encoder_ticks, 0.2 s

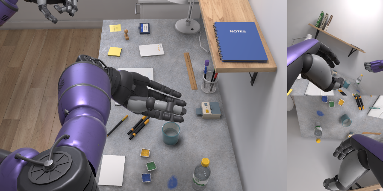R joints -31 113 26 134 42 -83 -34, 651 -708 1189, 46 -88 -6, 41 28 -87, 107, tips 26 15 218, 37 148 219, 7 149 219, -22 150 213, -48 153 191. L joints 32 20 -11 99 94 -64 13, 743 93 1158, -27 -91 -31, -87 36 -32, 58, tips 27 -38 218, 41 -122 219, 11 -123 219, -17 -70 116, -38 -68 104. Torso joints 509. Camera 137 -1058 1995, 46 46 -76, 70 -71 -1
1700,3331,2343,3575,2530,1102,1662,107,26,15,218,37,148,219,7,149,219,-22,150,213,-48,153,191,2410,2275,1926,3174,3122,1319,2199,58,27,-38,218,41,-122,219,11,-123,219,-17,-70,116,-38,-68,104,509

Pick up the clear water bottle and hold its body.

1675,3267,2364,3580,2443,1130,1807,107,27,15,218,37,149,219,7,148,219,-22,150,213,-48,154,191,2424,2278,1924,3166,3137,1292,2145,44,28,-52,215,40,-113,217,11,-113,216,-17,-71,112,-37,-69,101,509
